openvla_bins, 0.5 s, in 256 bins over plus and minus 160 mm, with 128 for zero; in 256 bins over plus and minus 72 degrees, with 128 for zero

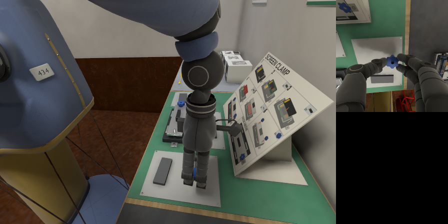R 77 154 436, 5 87 49, -30 48 -82, 22, tips 0 -22 176, 15 22 178, -15 22 177. Camera 445, -6 -85 -53

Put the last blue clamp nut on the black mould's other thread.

115 88 153 126 101 111 12 128 128 128 128 128 128 128 128 128
